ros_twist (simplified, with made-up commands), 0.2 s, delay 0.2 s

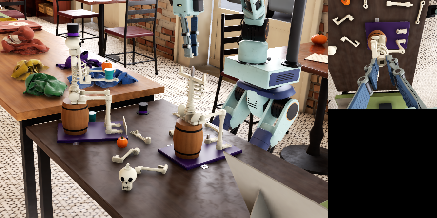R 590 231 378, -2 16 -99, -97 -24 -2, 20. Base. Camera 1569 1392 741, -56 -75 -36, -81 59 4

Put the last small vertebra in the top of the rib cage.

twist: {linear: {x: 0.014, y: 0.021, z: -0.026}, angular: {x: 0.00, y: 0.00, z: 0.00}}
gripper: {position: 0.000}
cmd_vel: {linear: {x: 0.000, y: 0.000}, angular: {z: 0.00}}
